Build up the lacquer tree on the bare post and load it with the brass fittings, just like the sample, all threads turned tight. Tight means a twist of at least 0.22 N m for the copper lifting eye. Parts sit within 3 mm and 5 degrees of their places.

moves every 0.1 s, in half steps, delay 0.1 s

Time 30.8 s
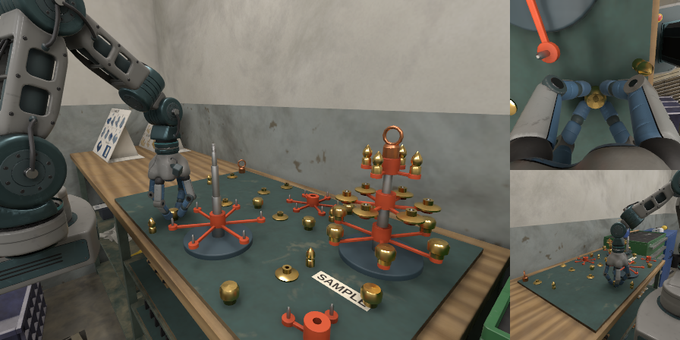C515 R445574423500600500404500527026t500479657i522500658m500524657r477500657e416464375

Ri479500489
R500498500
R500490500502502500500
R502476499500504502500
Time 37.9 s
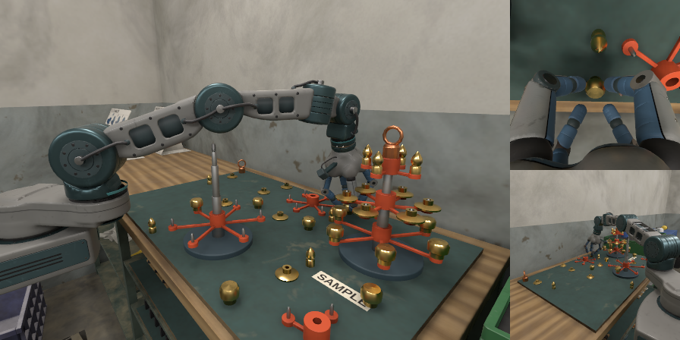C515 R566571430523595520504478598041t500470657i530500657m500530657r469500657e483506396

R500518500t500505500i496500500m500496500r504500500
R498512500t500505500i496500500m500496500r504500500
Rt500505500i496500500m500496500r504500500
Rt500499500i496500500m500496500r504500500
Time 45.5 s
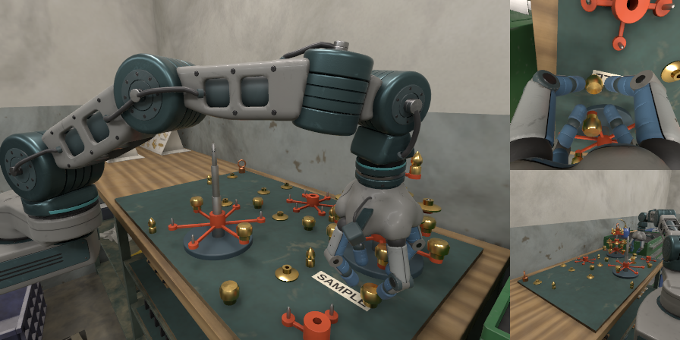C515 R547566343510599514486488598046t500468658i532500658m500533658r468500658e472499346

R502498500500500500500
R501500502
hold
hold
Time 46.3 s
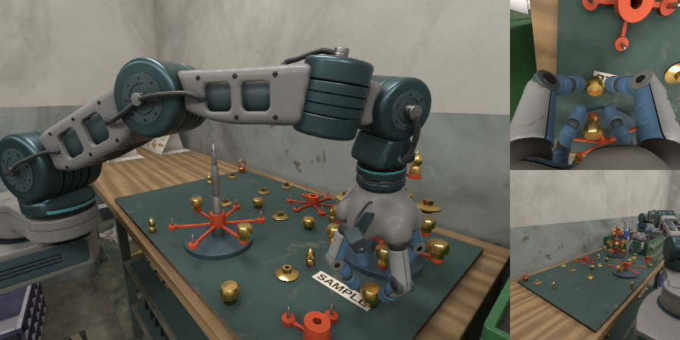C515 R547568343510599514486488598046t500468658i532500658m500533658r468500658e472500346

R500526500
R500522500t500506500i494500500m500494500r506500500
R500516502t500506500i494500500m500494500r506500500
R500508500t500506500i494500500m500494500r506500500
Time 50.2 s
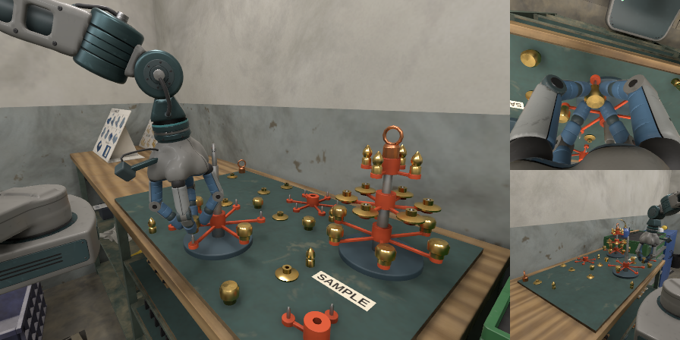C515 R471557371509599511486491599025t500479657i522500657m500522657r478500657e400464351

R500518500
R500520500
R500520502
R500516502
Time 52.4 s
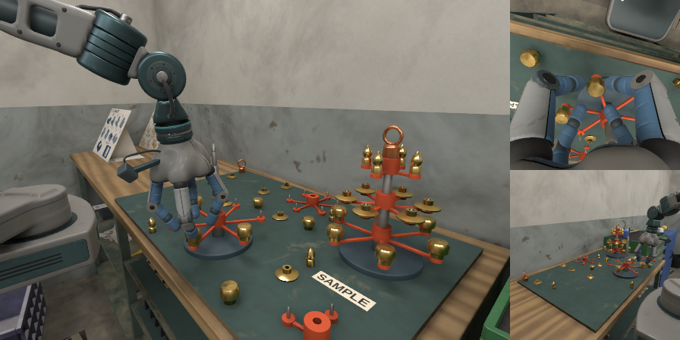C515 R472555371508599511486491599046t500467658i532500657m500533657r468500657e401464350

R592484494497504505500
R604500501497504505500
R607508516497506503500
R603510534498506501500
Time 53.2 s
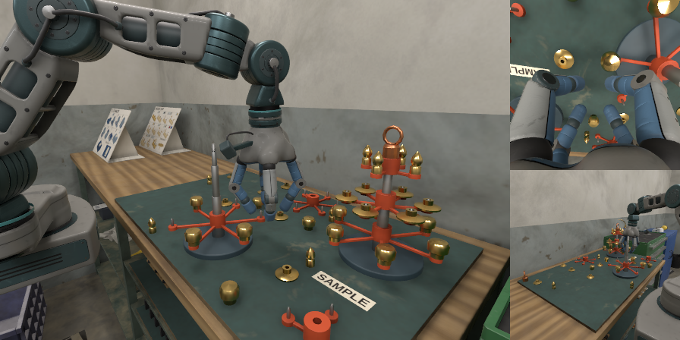C515 R511553383502600506494494600046t500467658i533500657m500533657r467500657e443477363

R573524585496506501500e578546563
R574528581496506501500
R568536571496506501500
R558542559496504501500
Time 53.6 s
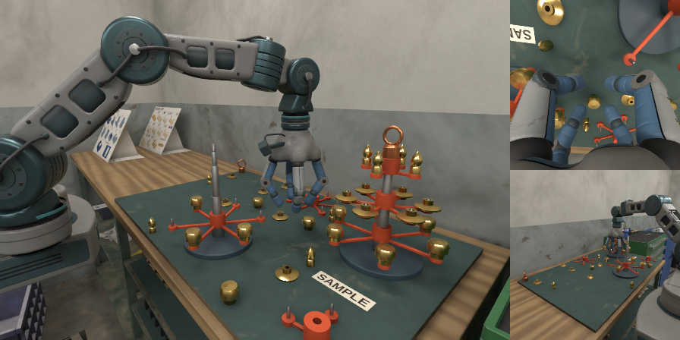C515 R527558400500600502498498600046t500467658i533500657m500533657r467500657e461487377

R540542540496504499500
R522534519
R509522506499502498500
hold
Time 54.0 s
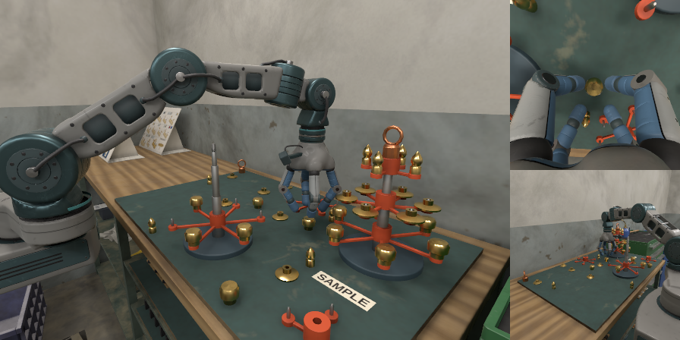C515 R534566408500600500501500600047t500467658i533500657m500533657r467500657e467493383

R500502502500500500500
hold
hold
R499504498
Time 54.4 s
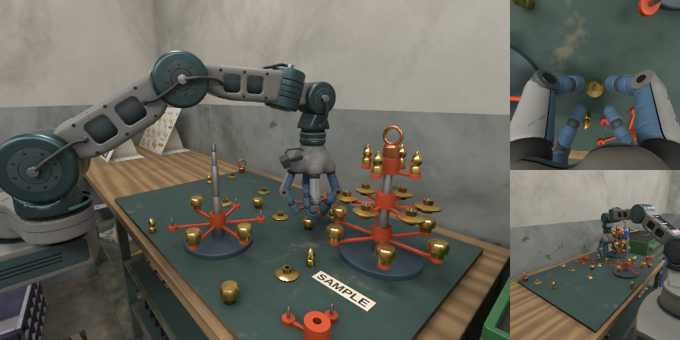C515 R534567408500600500501500600047t500467658i533500657m500533657r467500657e467493383

R499510498
R499520498500502500500
R498524500t500505500i495500500m500496500r505500500
R500522500
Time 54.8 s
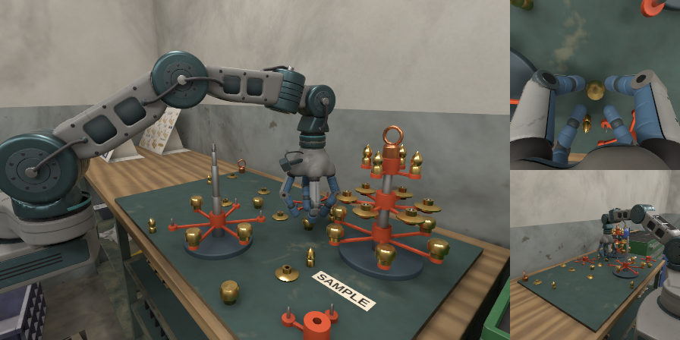C515 R534569407500600500502500600047t500467658i533500657m500533657r467500657e467493383

R500518500t500505500i495500500m500496500r505500500
R500514500t500505500i495500500m500496500r505500500
R500508500t500505500i495500500m500496500r505500500
Rt500505500i495500500m500496500r505500500
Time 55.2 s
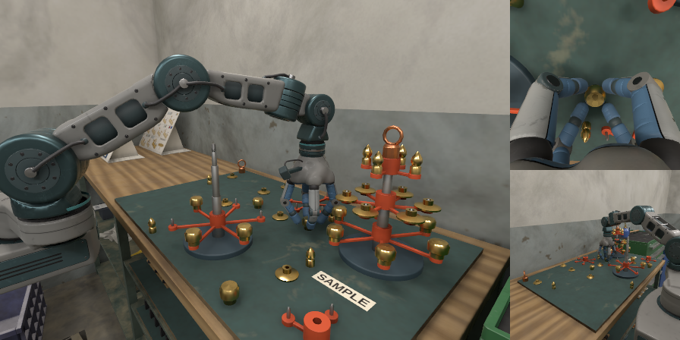C515 R534574408500600500502500600036t500473658i527500657m500528657r473500657e467495383

Rt500506500i495500500m500496500r505500500
R500500500t500501500i499500500m500496500r502500500
Rt500502499i498500499m500499500
Rt500506497i490500496m500492497r509500496
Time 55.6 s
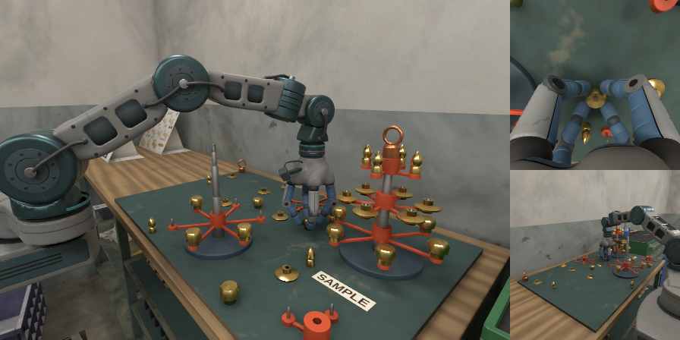C515 R534574408500600500502500600028t500477658i524500658m500525658r477500658e467495383

Rt500512495i482500492m500485493r517500492
Rt500515492i477500488m500479489r523500488
R500500500r522500489
R500498500t500514493
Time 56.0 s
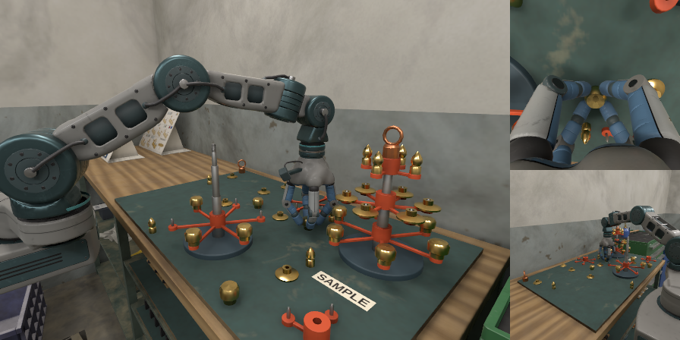C515 R534574407500600500502500600025t500479657i522500657m500523657r478500657e467495383

R498486500i479500489m500481490e495500497
R491470502e487492495
R476448507500500498500
R458432511500502498500
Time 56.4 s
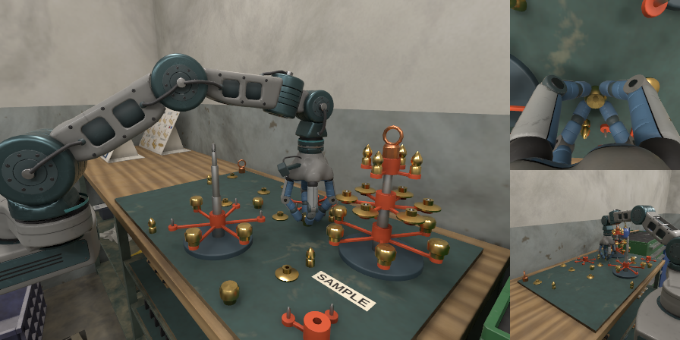C515 R533570408500600500502500600025t500479657i522500657m500523657r478500657e466494383

R439424515
R426424520
R416432528500500500500
R409444530
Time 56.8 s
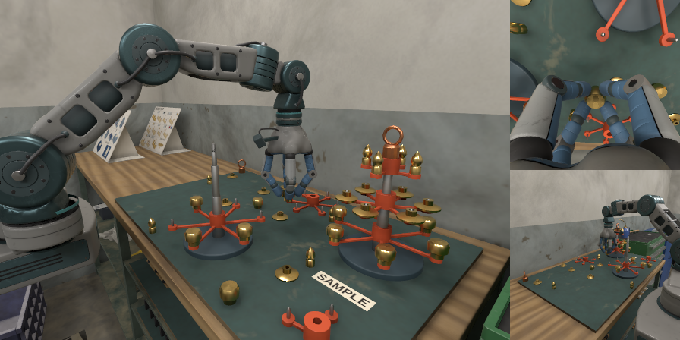C515 R517553412502600500503500600025t500479657i522500657m500523657r478500657e451480380

R401464529
R398484524e430468484
R404508515501498504500e441480480
R421526506e453490483
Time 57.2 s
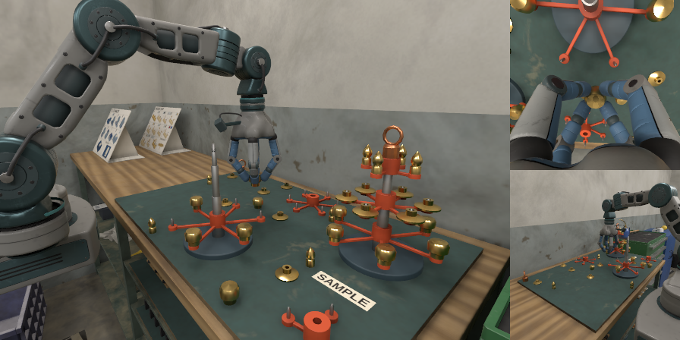C515 R496549417502600500503500600025t500479657i522500657m500523657r478500657e436473377

R448532502e470494489
R471530502
R489518502
R498506500500500502500
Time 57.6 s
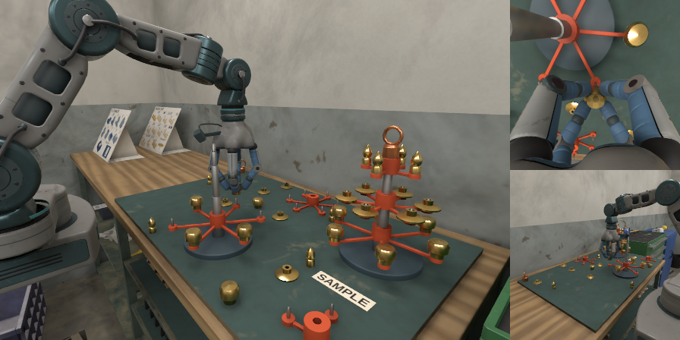C515 R488555417501600501502499600025t500479657i522500657m500523657r478500657e432472375

hold
hold
R500506498
R502514499
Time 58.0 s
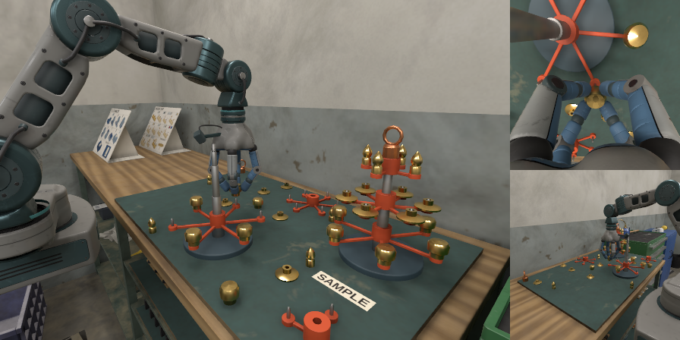C515 R488555417500600500502500600025t500479657i522500657m500523657r478500657e432472376

R500520498
R500522500
R500522500
R500522500
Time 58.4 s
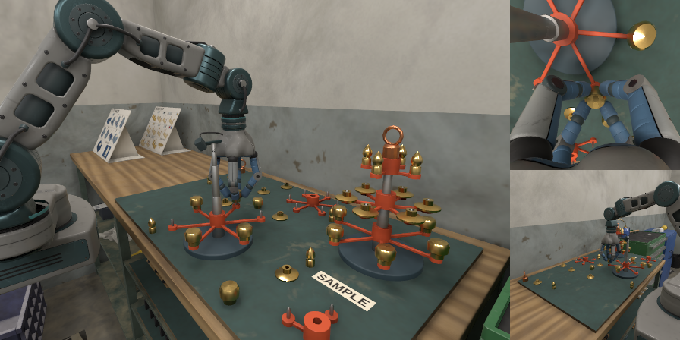C515 R488560417500600500502500600025t500479657i522500657m500523657r478500657e433473376

R500514500
R500506500t500513494r522500488
hold
hold
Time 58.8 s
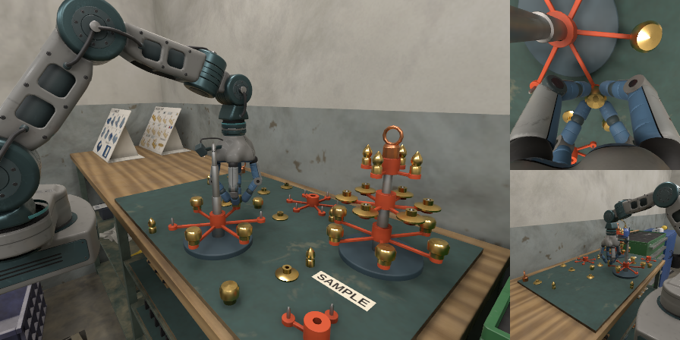C515 R489562417500600500502500600025t500479657i522500657m500523657r478500657e433474377

Rt500510496i484500492m500485493r516500492
Rt500503499i494500498m500495498r506500498
Rt500499500i501500500m500501500r499500500
Rt500497500i503500500m500503500r497500500
Rt500495500i505500500m500505500r495500500
hold
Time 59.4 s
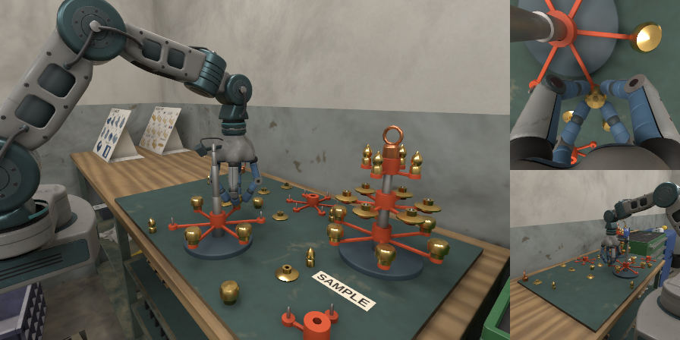C515 R489562417500600500502500600030t500476657i525500658m500525657r476500658e433474377

Rt500497500m500502500
Rt500498500
R500498500t500495500i505500500m500504500r495500500
R500482502t500495500
R503466507
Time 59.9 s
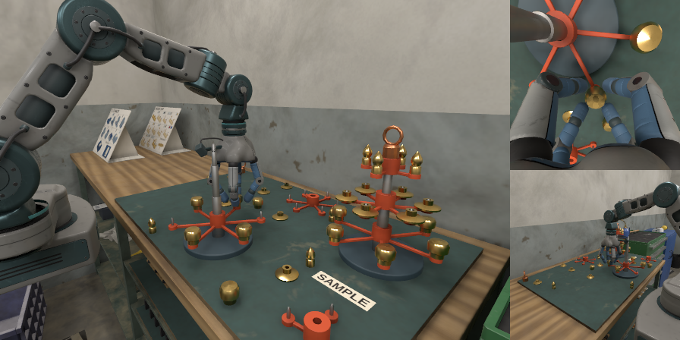C515 R489562417500600500502500600038t500471657i529500658m500529657r471500658e433474377

R515458526
R530462548
R543486570
R549512581
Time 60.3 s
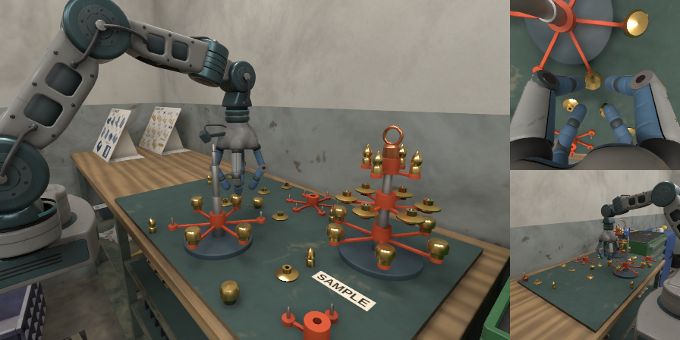C515 R492554422500600501502499600045t500468657i532500658m500532657r468500658e436473379

R544540578498498500500e555546566
R534558565
R523558544
R514544528
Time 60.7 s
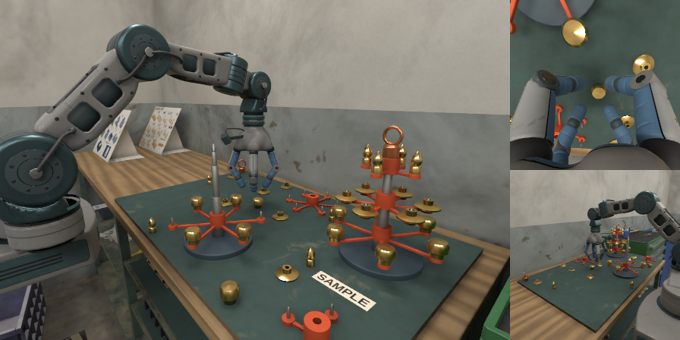C515 R501563440499600499501501600045t500468657i532500658m500532657r468500658e449483395

R505524513
hold
hold
hold
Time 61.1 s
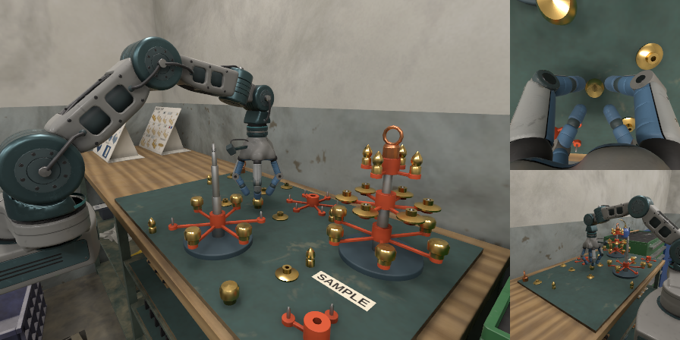C515 R502567442500600499502501600045t500468657i533500658m500532657r468500658e450485396

R500506500
R500512498
R500518498
R500522498502500499500t500505500i494500500m500496501r506500500
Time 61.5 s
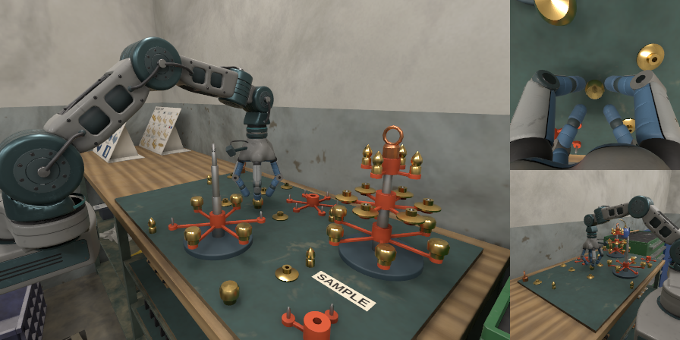C515 R502568442500600500502500600045t500468657i533500658m500532657r468500658e450485396

R500524500
R500520500t500505500i494500500m500495500r506500500
R500512500t500505500i494500500m500494500r506500500
R500506500t500505500i494500500m500494500r506500500
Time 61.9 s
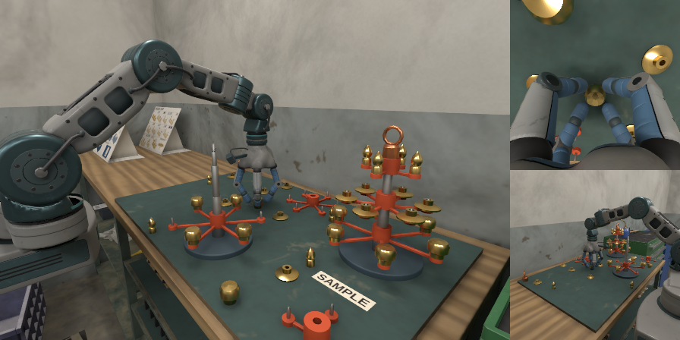C515 R503573442500600501502499600036t500473657i527500658m500528658r474500658e451486396

Rt500505500i494500500m500495500r506500500
R500502500t500505500i499500500m500494500r501500500
Rt500504498i491500496m500492497r509500496
Rt500509495i483500491m500484492r517500491
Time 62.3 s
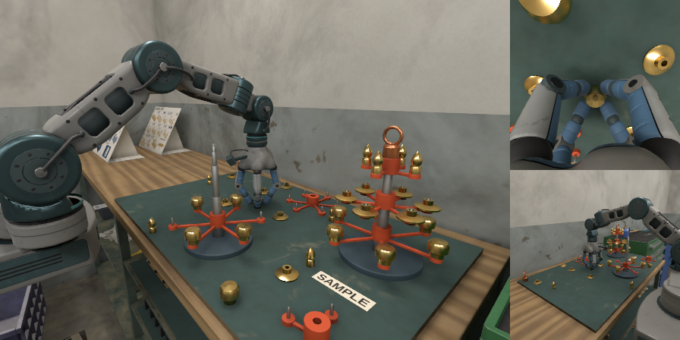C515 R502574442501600501502499600027t500477658i524500659m500524659r477500659e451487396

Rt500513492i476500487m500478487r523500487
Ri478500488m500479488r522500488
Rt500512494m500480489r521500489
hold
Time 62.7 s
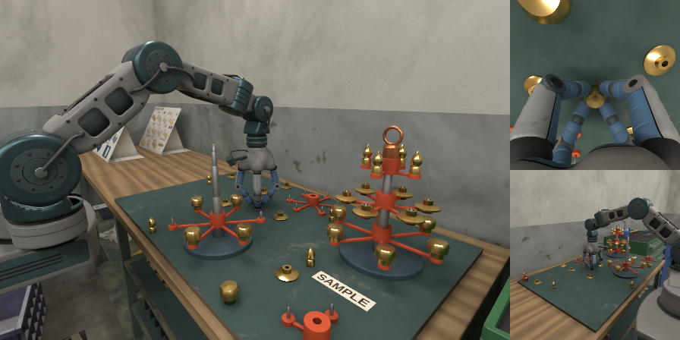C515 R502574442501600501502499600025t500478656i522500657m500522657r479500657e451487396

R500498500
R499482496
R499464485
R503448462498498500500
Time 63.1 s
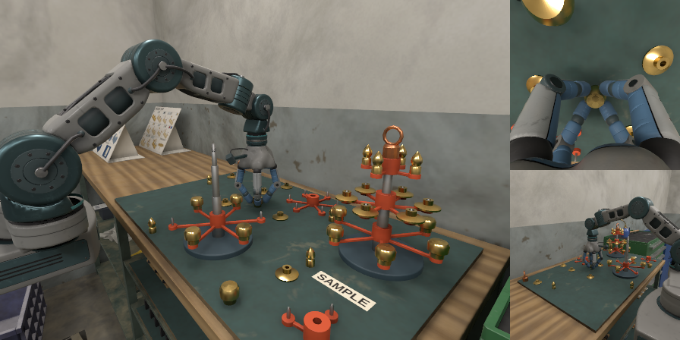C515 R502572441501600501501499600025t500478656i522500657m500522657r478500657e450486396

R506440440498496500500
R516438422e485480449
R525444411
R526456403
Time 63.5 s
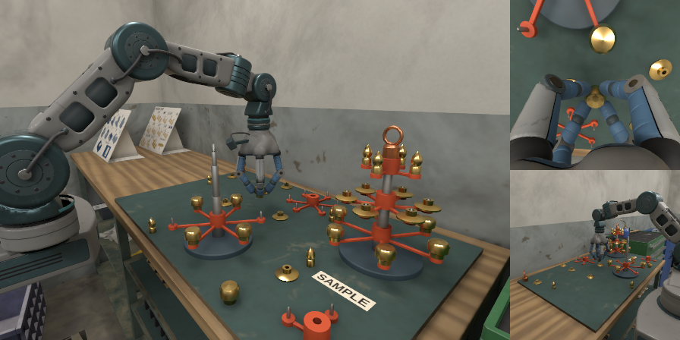C515 R505559427501600500500500600025t500478656i522500657m500522657r478500657e447481388

R521470400
R504484402500502500500
R484498408
R479506430502502500500
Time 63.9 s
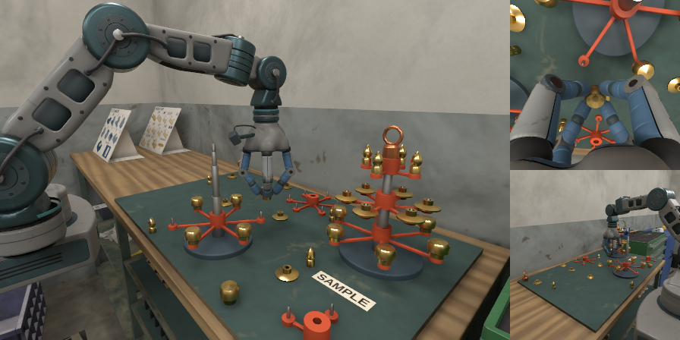C515 R508554406501600500501500600025t500478656i522500657m500522657r478500657e444477376

R482508453
R491506477
hold
R500498500
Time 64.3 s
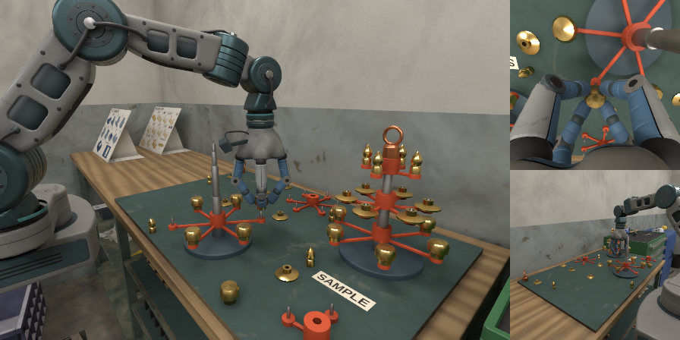C515 R504556398501600501501499600025t500478656i522500657m500522657r478500657e439475369

hold
hold
hold
R500508502
R500514502
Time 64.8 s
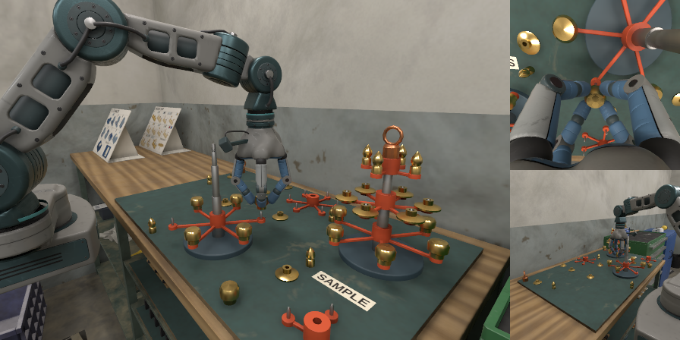C515 R505556398501600501501499600025t500478656i522500657m500522657r478500657e439475369

R500520502
R500520502
R498520501
R500516502
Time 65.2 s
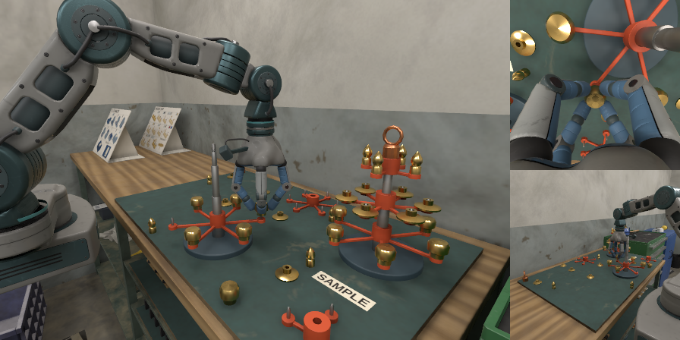C515 R504561398501600501501499600025t500478656i522500657m500522657r478500657e440476370

R500510502
R500504502t500511495
hold
R500500500
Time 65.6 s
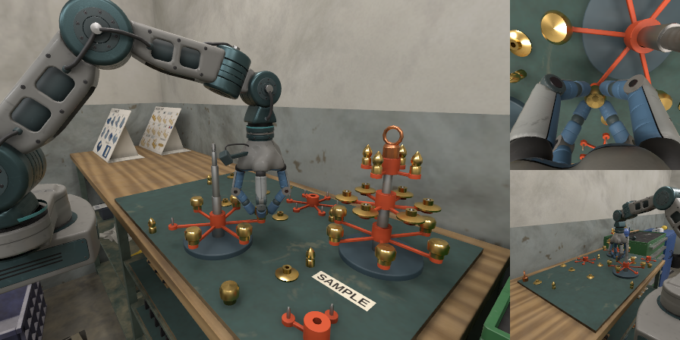C515 R504562398501600501501499600025t500478656i522500657m500522657r478500657e441476370

hold
hold
Rt500506498i489500495m500489495r511500495
R500500500t500501500i501500500m500501500r501500500
Rt500498500i502500500m500502500r498500500
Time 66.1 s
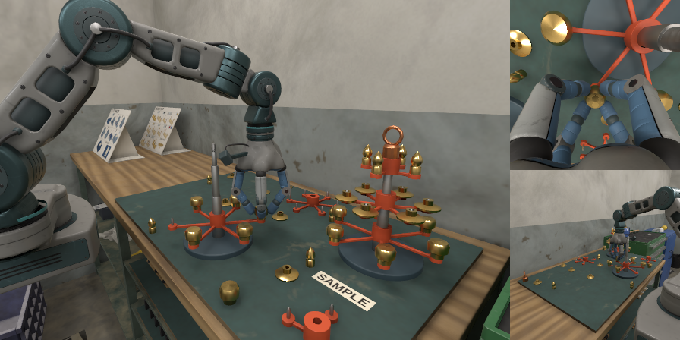C515 R504562398501600501501499600026t500478657i523500658m500523657r478500657e441476370

Rt500496500i504500500m500504500r496500500
Rt500496500i504500500m500503500r496500500
Rt500497500m500503500r497500500
Rt500498500i503500500r497500500
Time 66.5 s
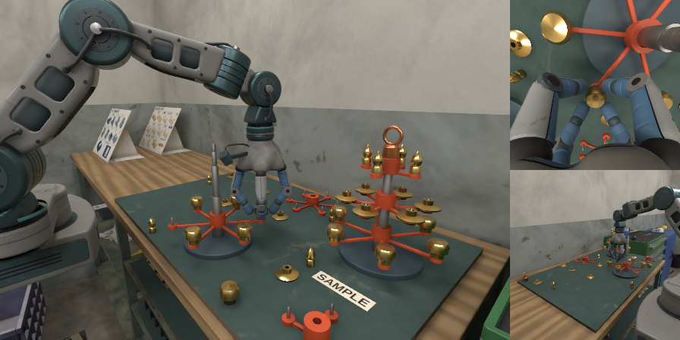C515 R504562398501600501501499600036t500473657i528500658m500528657r473500658e441476370

Rm500502500r497500500
R500494500t500494501i505500500m500505500r494500500
R500480500m500505500e495502497
R502466492
R503456478r498500500
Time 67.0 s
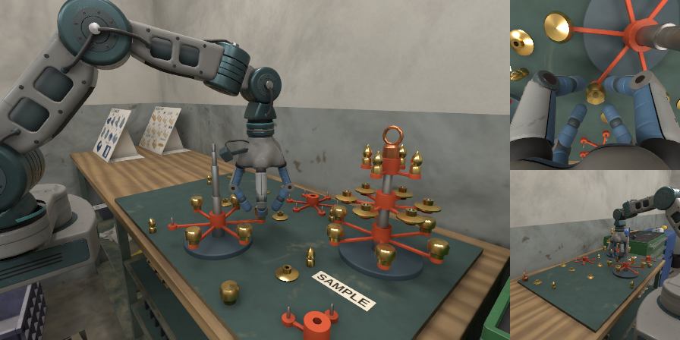C515 R504559398501600501501499600045t500468658i532500658m500532658r468500658e440476370

R509456453r499500500
R514470421r501500500
R511486400498502501500i499500500r501500500
R502498392
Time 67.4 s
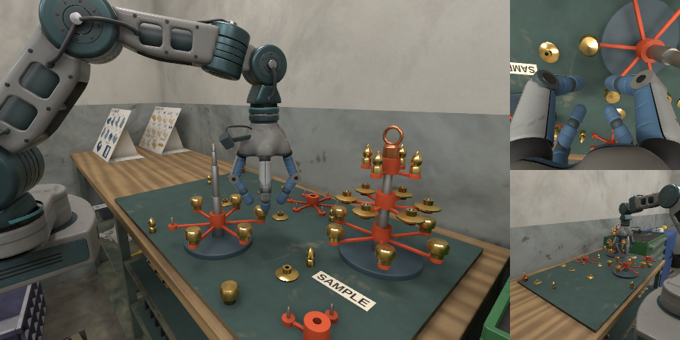C515 R507552383500600501502499600047t500467658i533500658m500533658r468500658e438474363

R487508394
R472518397
R459526402e459502456
R447532410e452496460
